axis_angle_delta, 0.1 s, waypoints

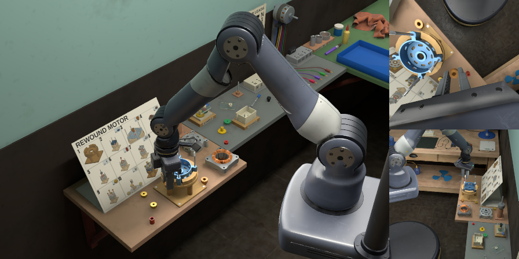R 518 30 110, 1 1 -100, -65 76 0, 21. Base. Camera 54 1064 1189, 27 -74 -62, -94 -34 -1

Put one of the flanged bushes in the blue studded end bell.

position: 0.0 -0.2 1.7; rotation: -0.01 0.01 -1.00 4.9; gripper: 1.1
base: 0.0 0.0 0.0
